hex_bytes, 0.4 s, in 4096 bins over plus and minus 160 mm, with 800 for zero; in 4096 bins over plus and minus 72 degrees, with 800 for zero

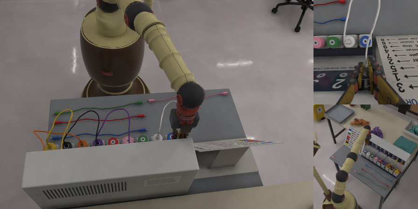R 159 967 512, 0 100 -1, 99 0 15, 12. Base. Camera 1904, 7 82 57, 100 -8 0

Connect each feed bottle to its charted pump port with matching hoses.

7FB80580C800800800CC5800800800
